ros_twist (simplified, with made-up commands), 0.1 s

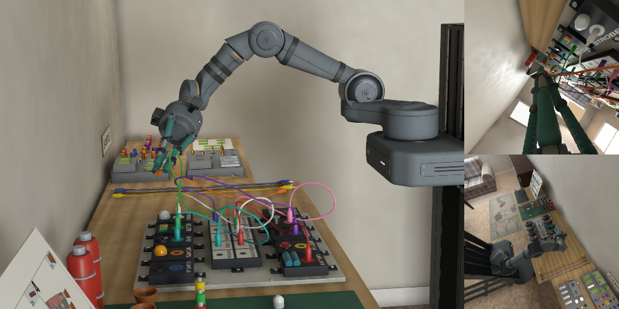R 681 116 165, 29 86 -43, -26 -37 -90, 15. Camera 596 1640 515, -5 -98 -21, -100 6 -3

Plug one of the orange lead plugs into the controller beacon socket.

twist: {linear: {x: -0.069, y: 0.168, z: 0.021}, angular: {x: -0.22, y: 0.18, z: 0.66}}
gripper: {position: 0.000}
